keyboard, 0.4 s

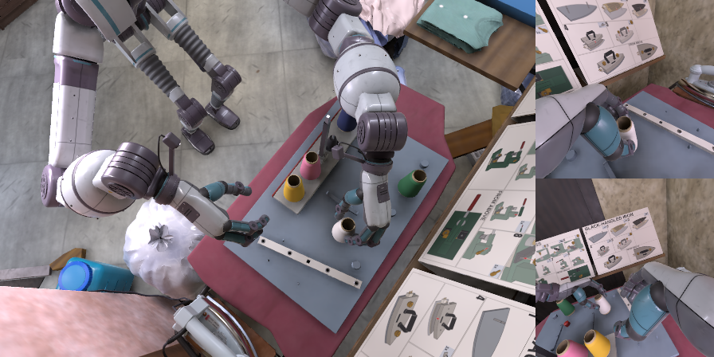R -90 716 196, 66 69 29, 40 0 -92, 55, tips 21 20 153, 34 95 155, 9 96 155. L 131 846 178, -40 89 -20, -45 0 89, 40, tips 21 -26 153, 34 -85 155, 9 -88 155. Base. Camera 1736, -7 94 34, 100 8 0

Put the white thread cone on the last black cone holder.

L> d2 r25 w2 q1 x17 thumb 1 -6 -2 index -1 4 -1 middle 0 4 -1
